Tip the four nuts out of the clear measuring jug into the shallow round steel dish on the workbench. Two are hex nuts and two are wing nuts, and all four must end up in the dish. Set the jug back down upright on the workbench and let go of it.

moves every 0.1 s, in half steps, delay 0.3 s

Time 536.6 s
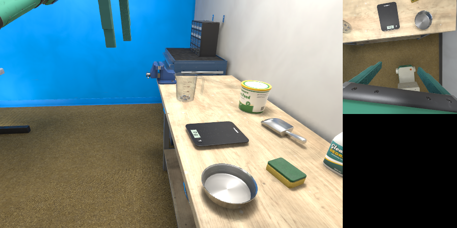C526 R465522404505600500489500401128e391483462

hold
R502504508
R507510522
R515520543500496496500
R522528565503492492500e473528516
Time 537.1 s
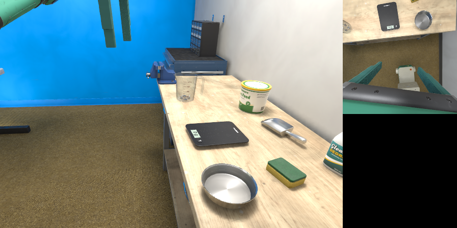C526 R465523405505600500489500401128e390483462

R526536581502488489500e464532519
R529538591504484486500e458538521
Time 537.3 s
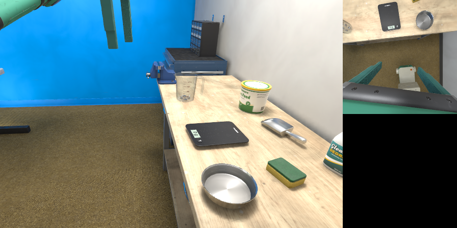C526 R467525409506600500491500400128e389486464

R532540594506482483500e458540521
R532538594506480483500e459540516
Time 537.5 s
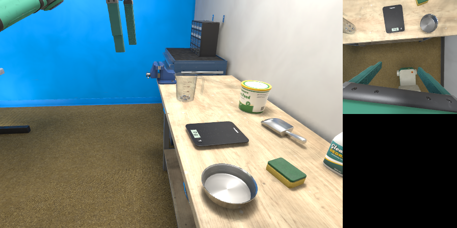C526 R470528418510600501495501400128e386490466

R531538596505480482500e461542515
R530538598505482482500e462542514
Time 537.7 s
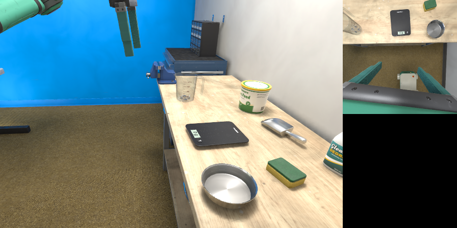C526 R472532426514599503500503400128e383492467

R530536598506482483500e466540512
R531536599508480481500e470540509
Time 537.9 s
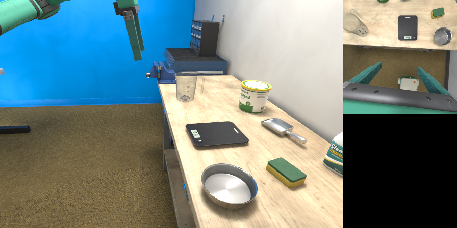C526 R477537439521598506510504401128e377499470

R532536597508480481500e473542509
R530536598506482483500e477542506
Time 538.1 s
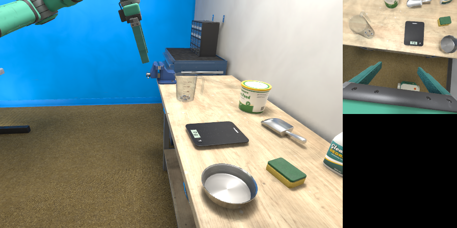C526 R480541449526596510517505402128e374503471

R530536598506482483500e481544507
R530538598505480482500e485544505
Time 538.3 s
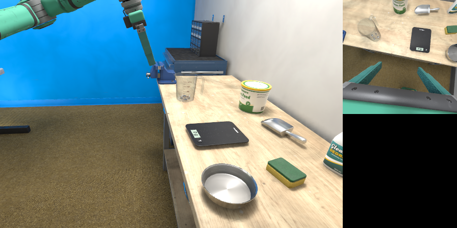C526 R482544457531594513523506403128e372506471

R532538597506480480500e488544504
R533538596508482481500e493544503
